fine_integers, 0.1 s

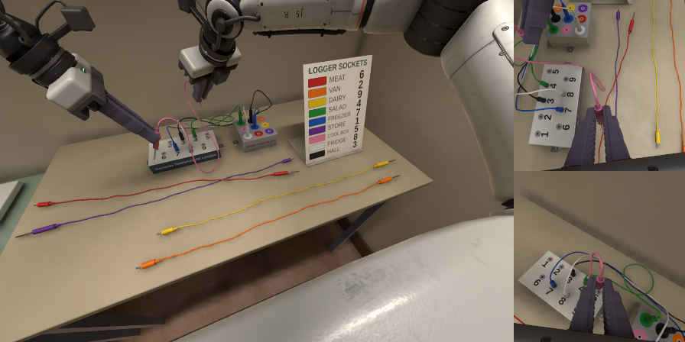R 668 -37 1058, 57 29 -77, 45 -89 0, 11. L 538 94 1046, 9 -41 -91, -98 -21 0, 12. Base. Camera 143 -26 1303, 61 -22 -76, -34 -94 0
66822,-3730,105824,-27364,-6477,-9895,1132,53756,9449,104553,22050,-17736,4866,1173,0,0,0

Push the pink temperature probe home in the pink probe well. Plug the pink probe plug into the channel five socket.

69502,-3110,101259,-27156,-5713,-11092,0,53745,9436,104562,22044,-17736,4856,0,13,-1,0
